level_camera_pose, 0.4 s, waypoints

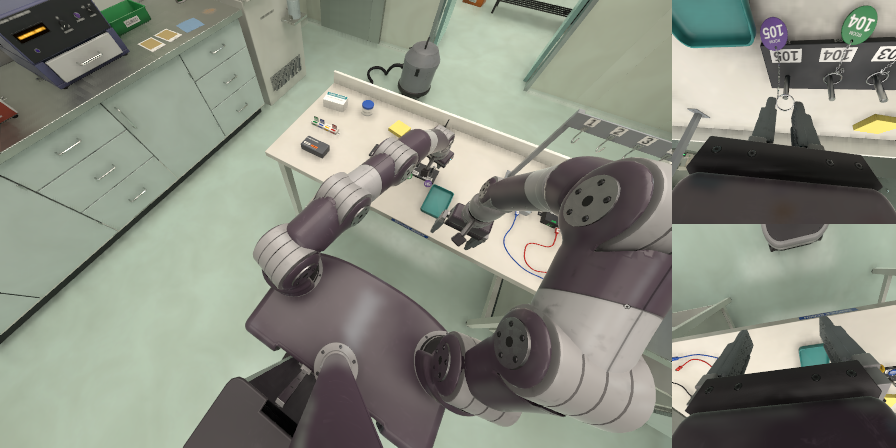R 344 618 260, 0 100 0, -85 0 53, 94. L 400 696 610, 37 86 35, -69 0 72, 24. Camera 766, 0 90 44, 100 0 0
R586655315500600500415500553094 L600674403537586535431500572024

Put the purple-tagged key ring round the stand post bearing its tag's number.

L600683403537586535431500572039
